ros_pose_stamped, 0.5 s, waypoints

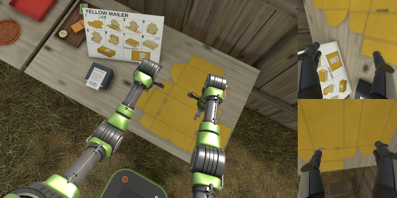R 711 -59 1004, 18 3 -98, 98 12 18, 126, tips 0 -75 146, 12 74 147, -12 74 147. L 727 222 977, 48 0 -88, -88 0 -48, 126, tips 0 75 145, 12 -74 147, -12 -74 147. Base. Camera 325 33 2179, 23 12 -96, 48 -88 0
right_pose: {position: {x: 0.7112, y: -0.0591, z: 1.0045}, orientation: {x: 0.660, y: 0.746, z: 0.068, w: 0.058}}
right_gripper: {position: 0.1261}
right_thumb: {thumb_x: 0.0000, thumb_y: -0.0749, thumb_z: 0.1456}
right_index: {index_x: 0.0115, index_y: 0.0737, index_z: 0.1467}
right_middle: {middle_x: -0.0115, middle_y: 0.0737, middle_z: 0.1467}
left_pose: {position: {x: 0.7266, y: 0.2215, z: 0.9771}, orientation: {x: -0.685, y: 0.685, z: -0.175, w: 0.174}}
left_gripper: {position: 0.1261}
left_thumb: {thumb_x: 0.0000, thumb_y: 0.0752, thumb_z: 0.1454}
left_index: {index_x: 0.0115, index_y: -0.0741, index_z: 0.1465}
left_middle: {middle_x: -0.0115, middle_y: -0.0741, middle_z: 0.1465}
base: {forward: 0.0000, left: 0.0000, turn_left: 0.000}

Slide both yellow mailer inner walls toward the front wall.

right_pose: {position: {x: 0.7562, y: -0.1047, z: 0.9524}, orientation: {x: 0.532, y: 0.813, z: 0.160, w: 0.174}}
right_index: {index_x: 0.0115, index_y: 0.0736, index_z: 0.1468}
right_middle: {middle_x: -0.0115, middle_y: 0.0736, middle_z: 0.1468}
left_pose: {position: {x: 0.7265, y: 0.2210, z: 0.9777}, orientation: {x: -0.685, y: 0.685, z: -0.174, w: 0.173}}
